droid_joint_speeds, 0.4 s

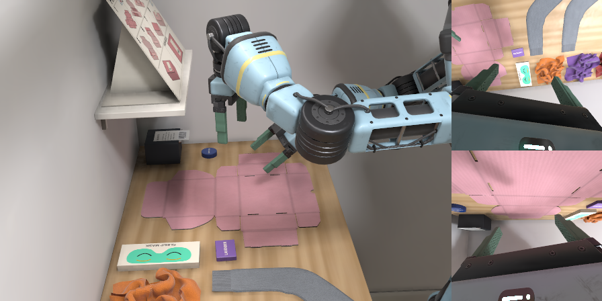R joints 49 28 -53 89 29 -44 11, 597 -108 888, 69 39 -62, -58 80 -14, 110. L joints 98 37 -64 79 83 -113 40, 536 272 1155, 0 0 -100, 0 100 0, 110. Torso joints 503. Base. Camera 79 1449 1716, 34 -83 -44, -93 -35 -5

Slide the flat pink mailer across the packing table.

[0.14, -0.18, -0.04, -0.26, 0.11, -0.27, 0.04, 0.00, -0.01, 0.07, -0.27, 0.22, 0.09, 0.29, 0.22, 0.36, 0.001, 0.000, 0.000, 0.000]
